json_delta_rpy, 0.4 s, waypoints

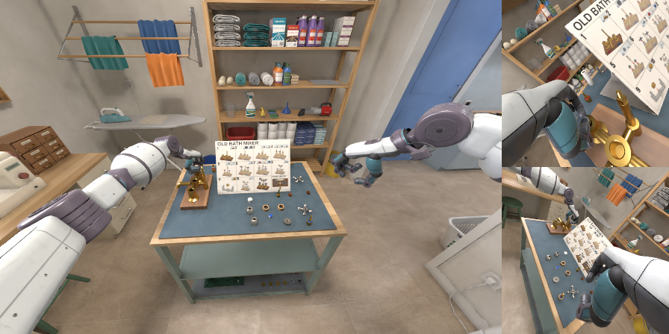R 482 -417 343, 0 0 -100, 87 50 0, 14, tips 24 34 133, 26 83 135, 9 55 93. L 948 153 110, 0 0 -100, -80 60 0, 5, tips 25 -40 133, 27 -76 135, 9 -56 78. Base. Camera 125 -16 706, 79 -15 -59, -18 -98 0

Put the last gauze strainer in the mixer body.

{"right": {"position": {"x": -0.2, "y": 0.2, "z": 0.3}, "thumb": {"thumb_x": 0.2, "thumb_y": -0.1, "thumb_z": -0.8}, "index": {"index_x": -0.1, "index_y": 0.2, "index_z": 0.2}, "middle": {"middle_x": 0.0, "middle_y": 0.0, "middle_z": -0.5}}, "left": {"position": {"x": 0.1, "y": 0.0, "z": -6.3}, "rotation": {"roll": 0.0, "pitch": -0.1, "yaw": 0.0}, "grip": 0.00, "thumb": {"thumb_x": 0.5, "thumb_y": -4.5, "thumb_z": -1.8}, "index": {"index_x": 0.6, "index_y": 4.4, "index_z": -1.7}, "middle": {"middle_x": 0.0, "middle_y": 0.0, "middle_z": -0.1}}, "base": {"forward": 0.1, "left": 0.0, "turn_left": 0.0}}
